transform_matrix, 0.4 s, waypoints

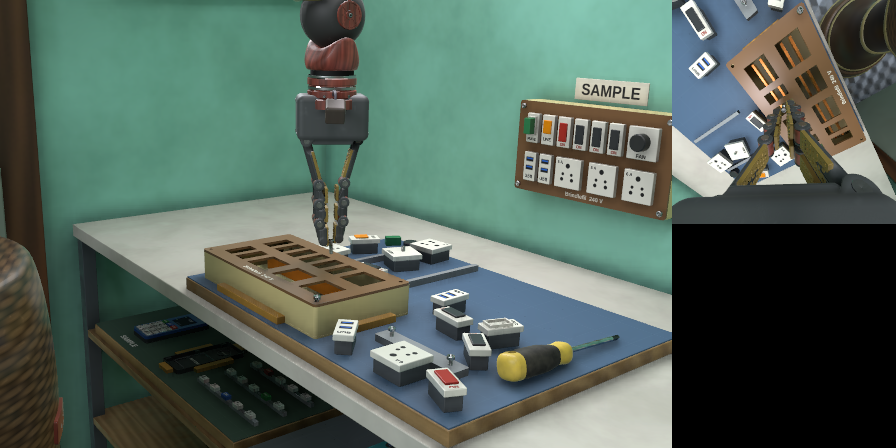R 543 162 114, 1 -1 -100, -99 14 -1, 7. Camera 304 -818 380, 24 94 -25, 97 -24 2
matrix: -0.139 -0.990 0.006 0.543 -0.990 0.139 -0.008 0.162 0.007 -0.007 -1.000 0.114; gripper: 0.007

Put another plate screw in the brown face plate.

matrix: 0.665 -0.747 0.011 0.529 -0.747 -0.665 0.002 0.229 0.006 -0.010 -1.000 0.114; gripper: 0.000
